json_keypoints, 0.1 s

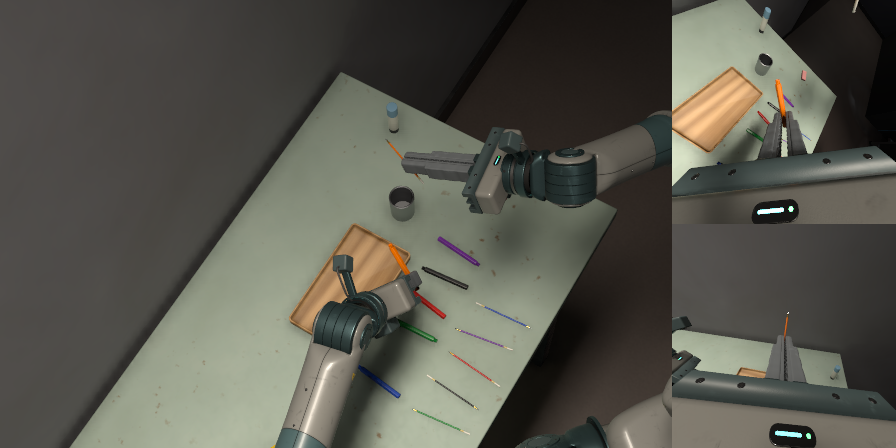R 553 304 340, 55 75 -37, 77 -63 -13, 2. L 431 353 172, 45 -49 -74, -8 -85 52, 9. Camera -234 492 1871, 43 -3 -90, -26 -96 -9
{"right": {"points": [486.7, 214.6, 384.0, 544.4, 311.3, 341.1, 561.2, 297.6, 338.2]}, "left": {"points": [376.9, 412.4, 261.2, 430.1, 340.7, 179.8, 432.5, 365.4, 164.8]}}

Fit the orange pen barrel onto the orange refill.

{"right": {"points": [477.1, 230.1, 394.3, 538.3, 332.8, 379.6, 554.3, 320.8, 376.4]}, "left": {"points": [385.3, 405.6, 273.1, 453.4, 333.2, 205.2, 459.3, 350.0, 196.1]}}
